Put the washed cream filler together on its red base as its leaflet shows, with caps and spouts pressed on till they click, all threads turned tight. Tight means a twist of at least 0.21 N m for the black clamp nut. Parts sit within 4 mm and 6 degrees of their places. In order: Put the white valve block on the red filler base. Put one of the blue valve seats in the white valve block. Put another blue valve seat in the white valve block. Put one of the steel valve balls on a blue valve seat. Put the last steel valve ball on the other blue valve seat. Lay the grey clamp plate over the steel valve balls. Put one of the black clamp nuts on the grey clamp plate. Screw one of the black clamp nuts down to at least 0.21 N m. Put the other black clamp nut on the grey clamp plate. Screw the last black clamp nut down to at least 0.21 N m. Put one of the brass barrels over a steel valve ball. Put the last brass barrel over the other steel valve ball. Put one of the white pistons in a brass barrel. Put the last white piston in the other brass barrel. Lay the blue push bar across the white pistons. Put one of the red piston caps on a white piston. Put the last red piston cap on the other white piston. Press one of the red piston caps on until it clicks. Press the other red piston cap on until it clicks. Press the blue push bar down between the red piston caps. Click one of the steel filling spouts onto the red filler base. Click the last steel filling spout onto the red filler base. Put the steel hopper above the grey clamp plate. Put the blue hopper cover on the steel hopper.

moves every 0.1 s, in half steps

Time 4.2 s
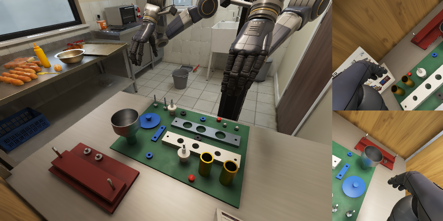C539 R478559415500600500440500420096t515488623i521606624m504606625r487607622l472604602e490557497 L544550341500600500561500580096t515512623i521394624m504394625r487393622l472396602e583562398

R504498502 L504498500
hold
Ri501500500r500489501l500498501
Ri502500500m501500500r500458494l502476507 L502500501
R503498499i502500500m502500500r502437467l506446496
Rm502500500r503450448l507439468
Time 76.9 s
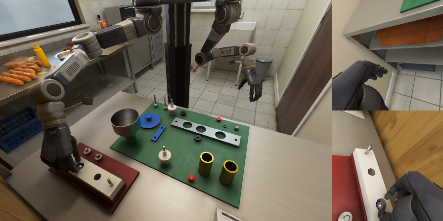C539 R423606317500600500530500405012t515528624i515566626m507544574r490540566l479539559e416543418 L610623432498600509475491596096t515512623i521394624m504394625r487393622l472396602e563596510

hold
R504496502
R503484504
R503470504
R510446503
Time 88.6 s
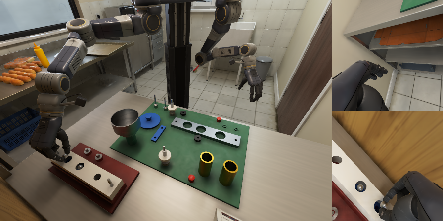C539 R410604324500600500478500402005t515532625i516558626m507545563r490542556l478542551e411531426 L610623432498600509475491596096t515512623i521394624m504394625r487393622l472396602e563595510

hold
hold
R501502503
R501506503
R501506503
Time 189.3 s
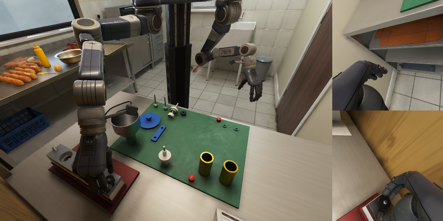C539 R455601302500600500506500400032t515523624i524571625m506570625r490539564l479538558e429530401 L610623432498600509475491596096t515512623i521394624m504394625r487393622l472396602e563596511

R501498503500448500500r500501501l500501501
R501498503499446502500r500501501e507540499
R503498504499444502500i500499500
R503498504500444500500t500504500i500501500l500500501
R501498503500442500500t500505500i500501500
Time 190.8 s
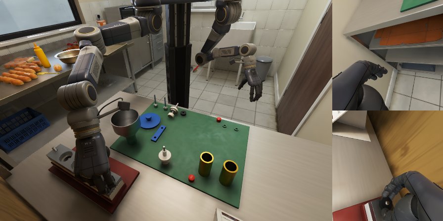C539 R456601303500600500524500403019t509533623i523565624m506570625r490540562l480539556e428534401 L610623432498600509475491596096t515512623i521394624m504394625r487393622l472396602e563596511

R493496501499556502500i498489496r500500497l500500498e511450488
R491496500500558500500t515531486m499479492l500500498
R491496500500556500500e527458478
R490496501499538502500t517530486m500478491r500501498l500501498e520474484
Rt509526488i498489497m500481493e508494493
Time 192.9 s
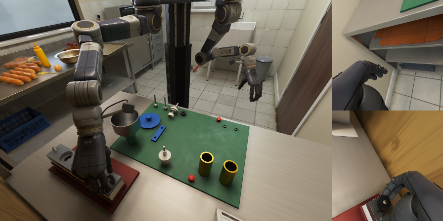C539 R455601302500600500515500401033t515523625i524571626m506571626r490540566l479539559e428531401 L610623432498600509475491596096t515512623i521394624m504394625r487393622l472396602e563596511

R503498504500446500500i500499500
R501498503499446502500
R503500504499444502500t500505500
R500500504499442502500
R501498503500444500500t500505500
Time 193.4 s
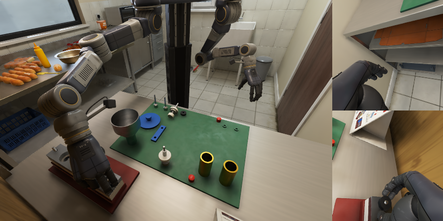C539 R455601302500600500562500422029t515526625i524570626m506571626r490540566l479539559e434541398 L610623432498600509475491596096t515512623i521394624m504394625r487393622l472396602e563596511

R501498503500464500500t500505500
R501498503499492502500t500502500i500499500m500499500
R498496504499524502500t501509497i499494499m500494498r500500499l500501500e468492517
R500496504499546502500t502522492i499487497m500488496r500500497l500501498
R500498504500556500500t504533485i498482494m499483493l501500497
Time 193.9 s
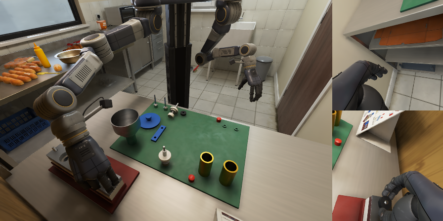C539 R455601302500600500561500420022t515532624i524568625m506570625r490540565l478539559e433540398 L610623432498600509475491596096t515512623i521394624m504394625r487393622l472396602e563596511

R501496503498558499500m499482493r500500497l501501497
R499496502497556501500t505531486i497483494m499481492r500500497l501501498
R497496501499554502500t508531486i497485495r500500497l500500498e492454502
R494496499500554500500m499480492r500500497l500500498
R491496500500554500500t513531486i498488496r500500497l500500498
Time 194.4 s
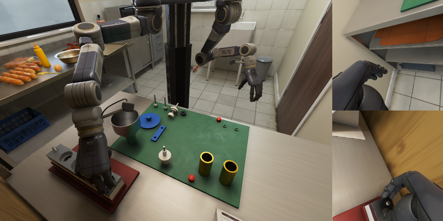C539 R456601303501600500515500401018t507533623i524563624m507570625r490540560l479540554e429531401 L610623432498600509475491596096t515512623i521394624m504394625r487393622l472396602e563596511

R491494500499558502500t515531485l500501498e524444481
R488496501499556502500t517531486m497478491r500501498l500501498e531448476
R487496500499538502500t519531486i497491497m497476490e522472485
Re507496495
Rt509527487i497488495m499480492r499501499l500501499
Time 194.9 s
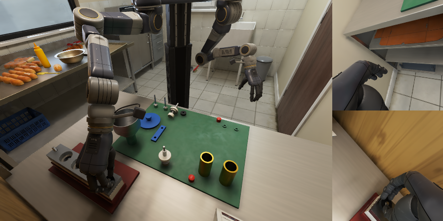C539 R457600302501600499480499402011t510539621i525561624m507570625r490541557l478541552e433522397 L610623432498600509475491596096t515512623i521394624m504394625r487393622l472396602e563596511

hold
Rt509525488i497489496m499481493
Rt507516494i498495498m500486495r500500502l501499501
Rt506497500i500505500m500496498r500499504l501497503
Rt505483503i501512502m500503500r500499508l501498507
Rt505480503i499514502m500505500
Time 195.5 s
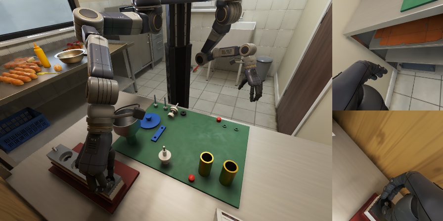C539 R456600302501600499479499402015t513536622i525564624m507569625r490541561l479539555e433522397 L610623432498600509475491596096t515512623i521394624m504394625r487393622l472396602e563596511

Rt503479503i498513502m500506501l500500504
Rt501489500i498505500m500503500r500500502l500500502
Rt500499500i499500500
Rt499503500i500498500m500499500
hold
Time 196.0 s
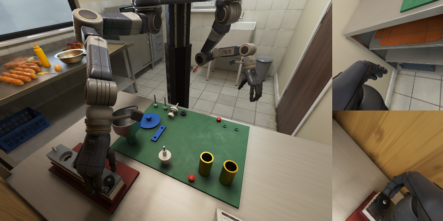C539 R455601302500600500478500402040t515519624i523574625m507574625r490540566l479539559e433522397 L610623432498600509475491596096t515512623i521394624m504394625r487393622l472396602e563596511

R501496503
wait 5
R503500504
hold
hold
hold
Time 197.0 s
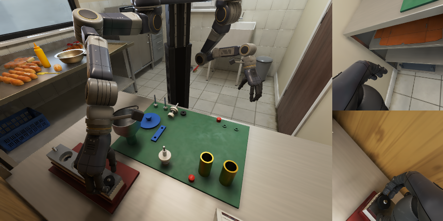C539 R455601302500600500478500402038t515520625i523574626m507573625r490540566l479539559e433522397 L610623432498600509475491596096t515512623i521394624m504394625r487393622l472396602e563596511

R501486503
R503470504
R515458510500490500500
R529454518500480500500e492472511
R542466527500472500500
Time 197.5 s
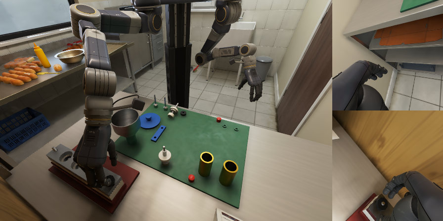C539 R458594304500600500486500401038t515520625i523574626m507573625r490540566l479539559e431518399 L610623432498600509475491596096t515512623i521394624m504394625r487393622l472396602e563596511

R550480534500466500500
R554492534500462500500
R553496533500462500500t500498500i500502500m500502500
R553500533500464500500e493508505
R553502533500464500500
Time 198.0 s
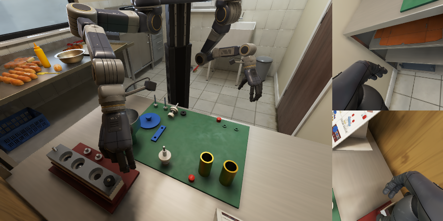C539 R472592313500600500520500402041t515519625i524575626m507575625r490540566l479539559e427518403 L610623432498600509475491596096t515512623i521394624m504394625r487393622l472396602e563596511

R554502534500462500500
R554504534500462500500
R552504535500464500500
R551504536500464500500e498520499
R549502535500462500500e502516496
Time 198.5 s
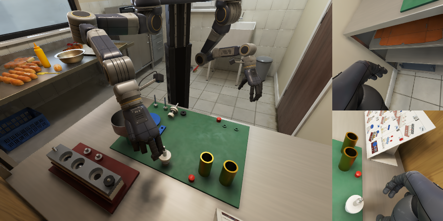C539 R486593321500600499552500415042t515518625i524575626m507575625r490540566l479539559e426523404 L610623432498600509475491596096t515512623i521394624m504394625r487393622l472396602e563596510

R546502536500462500500
R544502540500462500500
R541504542502464501500
R538504543501464498500
R537504545501462498500
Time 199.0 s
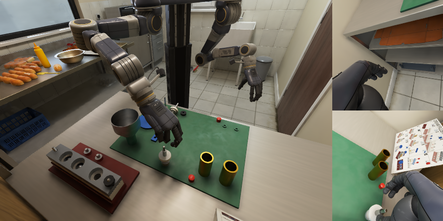C539 R497594331500600500577500436042t515518625i524575626m507575625r490540566l479539559e426530404 L610623432498600509475491596096t515512623i521394624m504394625r487393622l472396602e563597510

R533504545500462500500e505516496
R532502547500464500500
R530504550500464500500
R527504551500462500500
R523504553500462500500
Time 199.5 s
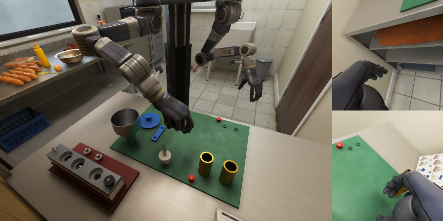C539 R506595344500600500595500470042t515518625i524576626m507575625r490540566l479539559e426535404 L610623432498600509475491596096t515512623i521394624m504394625r487393622l472396602e563596510

R521502554500464500500
R518502555500464500500e503510499
R515504556502464501500e504504497
R514504558502462501500e504506497
R513504559500462500500e503510499
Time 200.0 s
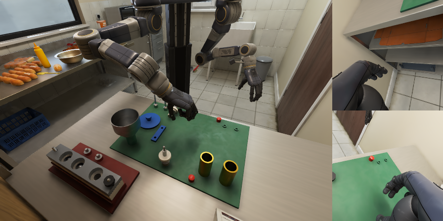C539 R511597359500600500600500505042t515518625i524576626m507575625r490540566l479539559e426538404 L610623432498600509475491596096t515512623i521394624m504394625r487393622l472396602e563596511

R510504562500464500500e503510499
R507504563500464500500e503508499
R507506563500464500500e503508499
R507508563500464500500e506510497
R507512563502462501500e507510495
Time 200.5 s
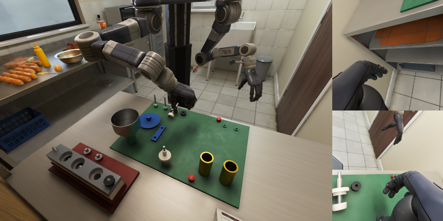C539 R513598374500600499593500536042t515518625i524576626m507575625r490540566l479539559e426540404 L610623432498600509475491596096t515512623i521394624m504394625r487393622l472396602e563596511

R508514561502462501500e508510493
R508518561500464500500e511512492
R508526561500464500500e511514492
R507540558500466500500e514518491
R506550548500472500500
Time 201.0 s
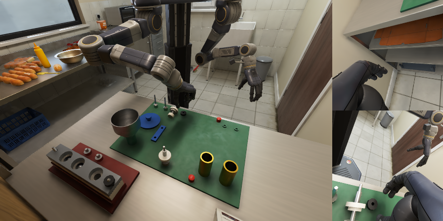C539 R515605392500600500573500568042t515518625i524576626m507575625r490540566l479539559e429544403 L610623432498600509475491596096t515512623i521394624m504394625r487393622l472396602e563596511

R504544527500484500500
R503532511500494500500
R500516504
R499504502
hold
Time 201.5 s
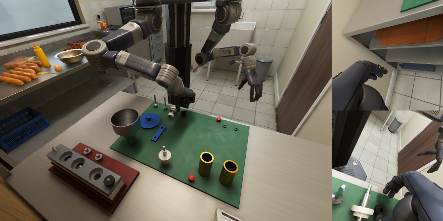C539 R515613396500600500568500573042t515518625i524576626m507575625r490540566l479539559e431548402 L610623432498600509475491596096t515512623i521394624m504394625r487393622l472396602e563596511

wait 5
R499500502
hold
hold
R500498500
R501500498
R506506494
R506516492
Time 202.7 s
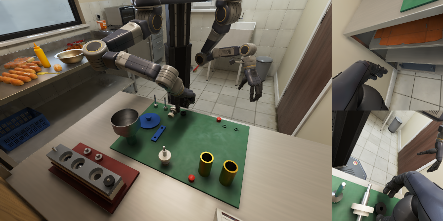C539 R516614395500600500568500573042t515518625i524576626m507575625r490540566l479539559e431549402 L610623432498600509475491596096t515512623i521394624m504394625r487393622l472396602e563596511

R504528493
R502530496
R503524499e506506497
R501514503
hold
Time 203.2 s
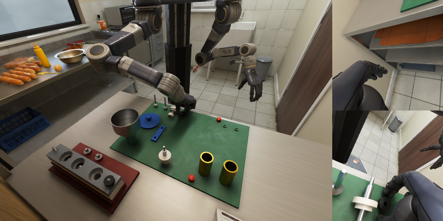C539 R516620393500600500568500573042t515518625i524576626m507575625r490540566l479539559e433551401 L610623432498600509475491596096t515512623i521394624m504394625r487393622l472396602e563596511

hold
Rt500505500i500495500m500496500
Rt500513500i500488500m500488500
Rt500513500i500487500m500488500
Rt500504499i500498499m500498499
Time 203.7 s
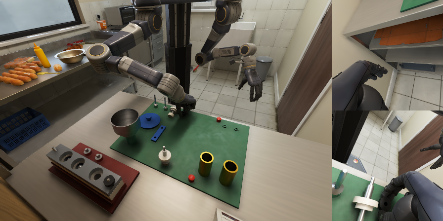C539 R516620393500600500568500573024t515527625i524565626m507566626r490540566l479539559e433551402 L610623432498600509475491596096t515512623i521394624m504394625r487393622l472396602e563596511

Rt501508498i500498499m499497498r500500498l500500498
Rt501513496i499496498m499495497r500500497
Ri499494499l501500497
Ri499494498m500493498r500500497
Rr500500497l501501498
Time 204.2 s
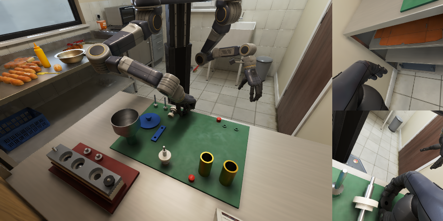C539 R516620393500600500568500573022t515529624i524566625m506567625r490540563l479539556e433551402 L610623432498600509475491596096t515512623i521394624m504394625r487393622l472396602e563596511

Rl501501498
Ri499495499m500494498r500500497l500500498
R502498501l500500498
R502486501
R498470499t500511497r500501498l500501498
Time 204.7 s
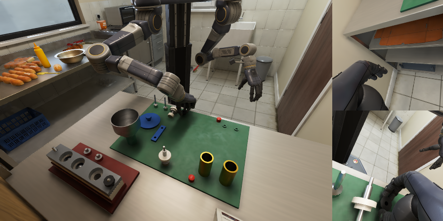C539 R516619393500600500568500573022t515529624i523566625m506566625r490540559l479540553e433551401 L610623432498600509475491596096t515512623i521394624m504394625r487393622l472396602e563596511

R489450483500508500500
R479438464500514500500e482466504
R468442442500522500500r500501498l500501499e480466507
R458454425500528500500e480474512
R452466415500532500500e483480511
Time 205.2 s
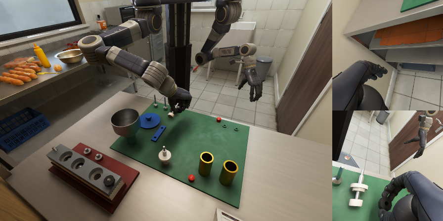C539 R508604378500600500581500559022t515529624i523566625m506566625r490542556l478542551e428544403 L610623432498600509475491596096t515512623i521394624m504394625r487393622l472396602e563596511

R450474412499534502500r500502499
R449480409499536502500
R448484406500536500500e497488501
R445486407500536500500
R444484411497536501500
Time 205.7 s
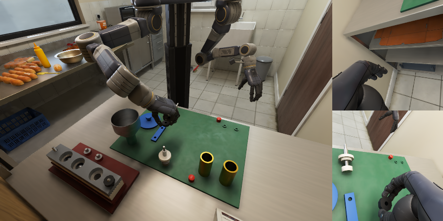C539 R493600353500600500596500529022t515529624i523566625m506566625r490543555l478542551e427540404 L610623432498600509475491596096t515512623i521394624m504394625r487393622l472396602e563596511

R439486419497536501500
R433484426499538502500e499486497
R429484434499538502500e496486503
R424484443497538501500e493490505
R420486455497538501500e488492509
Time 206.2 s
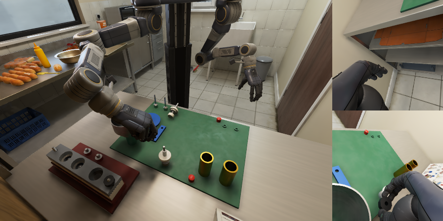C539 R474596333500600500600500493022t515529624i523566625m506566625r490544555l478542551e426538404 L610623432498600509475491596096t515512623i521394624m504394625r487393622l472396602e563596511

R414486461499538502500e487490511
R410484470497536501500e482492520
R405484478497536501500e480490521
R401484490500538500500
R399484498500538500500t499511497
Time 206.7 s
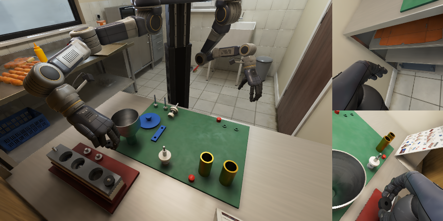C539 R447592327499600500591500459022t515529624i523566625m506566625r490544555l478542551e421536410 L610623432498600509475491596096t515512623i521394624m504394625r487393622l472396602e563596511

R395484505497536501500
R394484511497536501500e473488538
R394486516499536502500e477488535
R394486516500536500500e482488529
R395488514500534500500
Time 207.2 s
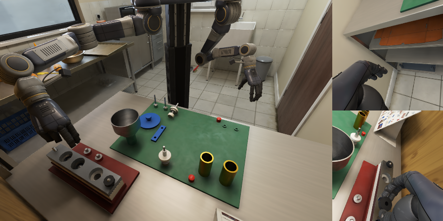C539 R418589329499600499572500430022t514529624i523565625m506566625r490544555l478542551e414534420 L610623432498600509475491596096t515512623i521394624m504394625r487393622l472396602e563596510

R398492513499534502500
R407506513499532502500
R421520512499526502500
R452526508500516500500
R482524504
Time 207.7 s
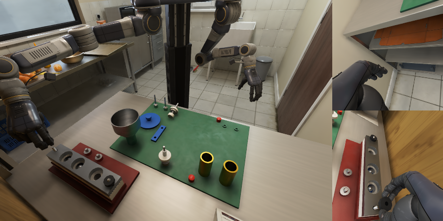C539 R397593332499600499554500416022t514529624i523565625m506566625r490544555l478542551e413536422 L610623432498600509475491596096t515512623i521394624m504394625r487393622l472396602e563596510

R497514501499502502500
hold
hold
hold
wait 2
R504496502
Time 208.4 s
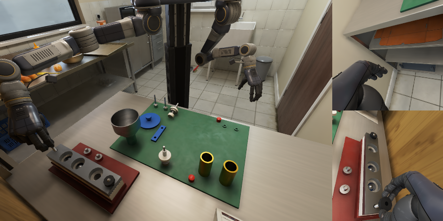C539 R397594332498600499553500415022t514529624i523565625m506566625r490544555l478542551e413537422 L610623432498600509475491596096t515512623i521394624m504394625r487393622l472396602e563596510

R505496503
hold
hold
hold
R501504503498500499500
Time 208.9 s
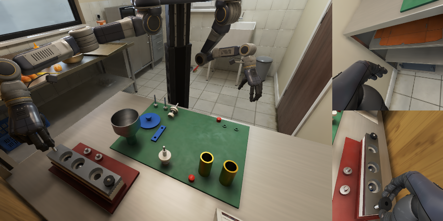C539 R398594332498600499554500416022t514529624i523565625m506566625r490544555l478542551e413537422 L610623432498600509475491596096t515512623i521394624m504394625r487393622l472396602e563596510

R500510504496500498500t501511497
R500512504496500498500e500506504
R501512503496500498500e501502503
R501512503e502504501
R503508504e502506501
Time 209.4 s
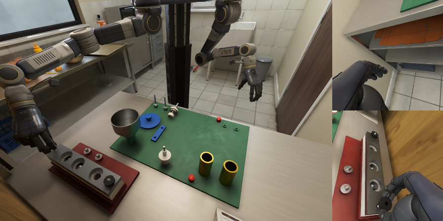C539 R397598332500600496553497416022t514529624i523565625m506566625r490544555l478542551e413539423 L610623432498600509475491596096t515512623i521394624m504394625r487393622l472396602e563596510

R503502504
hold
R501498503
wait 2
R502502501
R501508503
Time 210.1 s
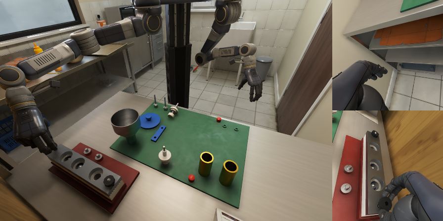C539 R398599332500600496553497416022t514529624i523565625m506566625r490544555l478542551e413539423 L610623432498600509475491596096t515512623i521394624m504394625r487393622l472396602e563596510

R501510503
R501508503
hold
hold
R501498503
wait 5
R500500504
hold
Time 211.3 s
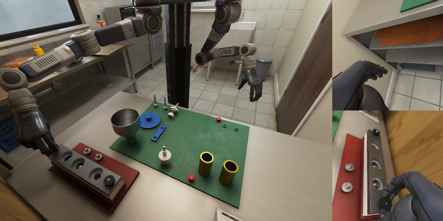C539 R398601332500600496554497416022t514529624i523566625m506567625r490544555l478542551e414541423 L610623432498600509475491596096t515512623i521394624m504394625r487393622l472396602e563596510

hold
R499498502504532500500t502513496i499493498m500491497
R498496499508564498500t502514496i499492498
R500496500504572497500e477466547
R499496502500568500500
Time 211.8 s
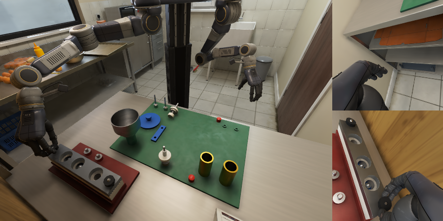C539 R398601332500600500514500401021t515529624i524565625m507566625r490544555l478542551e410537430 L610623432498600509475491596096t515512623i521394624m504394625r487393622l472396602e563596510

R499496502500564500500
R499496502498560499500
R499496502497556501500e507428488
R501496503500554500500
R501496503500554500500
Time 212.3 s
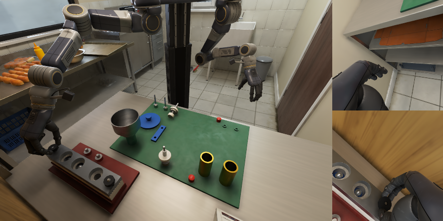C539 R398601332500600500466500406022t516529624i524565625m507566625r490544555l478542551e410520429 L610623432498600509475491596096t515512623i521394624m504394625r487393622l472396602e563596511

R502496501500558500500e523460462
R501496503500566500500t499515496
R499496502500576500500e520504459
R500498500500590500500
R499496502498602499500
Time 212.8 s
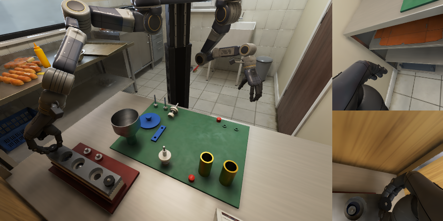C539 R398601331500600500410500456022t514528624i523564625m507566625r490544555l478542551e416516418 L610623432498600509475491596096t515512623i521394624m504394625r487393622l472396602e563596511

R499496502500606500500e557524415
R501498503500604500500
R501496503500590500500t502517495i499495498
R501496503500574500500
R503498504500560500500t502513497i500496499m500495498
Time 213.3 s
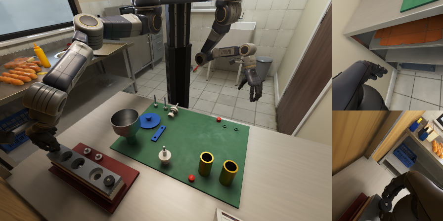C539 R397601331500600499407500537022t513528624i523564625m507566625r490544555l478542551e432526398 L610623432498600509475491596096t515512623i521394624m504394625r487393622l472396602e563596511

R502496505500536500500t501504499i500499500m500498499
Rt500499500i500501500m500501500
Rt500497500i499502500m500501500
Rt500497500i500503500m500503500
Rt500497500i500503500m500503500
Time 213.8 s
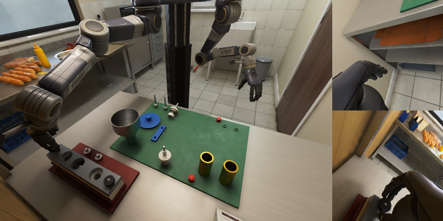C539 R397601331500600500411500546028t513525624i524567625m507569625r490544555l478542551e437530394 L610623432498600509475491596096t515512623i521394624m504394625r487393622l472396602e563596511

Rm500502500
Rr500498502l500499502
R502498501500496500500t501499500i500501500r500499504l501498503
R502498501500474500500i500501500r500498507l501498505e474476518 Le502500496
R501498503500450500500t501500500l500499503
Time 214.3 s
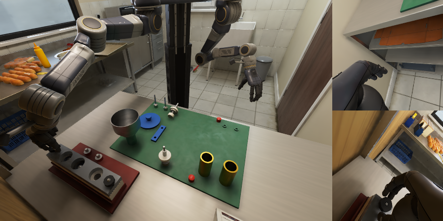C539 R398601331500600500406500534031t514523624i524569625m507570625r490541561l479539555e435528396 L610623432498600509475491596096t515512623i521394624m504394625r487393622l472396602e563596511

R501498507500436500500t501500500i500501500
R502498505500418500500r500500502l500500502e440454565
R501496503500402500500r500500502
R503498504500396500500e444468579
R504498502498396499500r500500502l500500502
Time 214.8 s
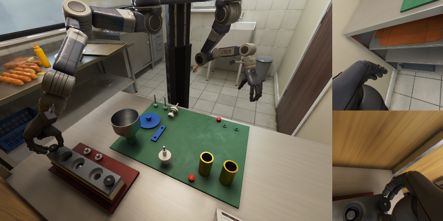C539 R397601331500600501408500461032t515523624i524570625m507570625r490541564l478539557e419517414 L610623432498600509475491596096t515512623i521394624m504394625r487393622l472396602e563596510

R503498504498406499500
R501498503498418499500r500499501e468514560
R502498501500430500500l501500501
R500498500500440500500
R499498502498446499500
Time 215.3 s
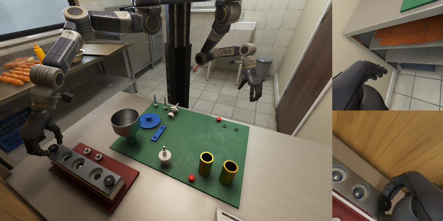C539 R398601331500600501463501407032t515523624i524570625m507570625r490540566l479539560e410522429 L610623432498600509475491596096t515512623i521394624m504394625r487393622l472396602e563596510

R498498504497448501500
R500498504499446502500
R501498503500442500500
R501500503500438500500e509550484
R501500503499434502500t500504500i500497500m500496500
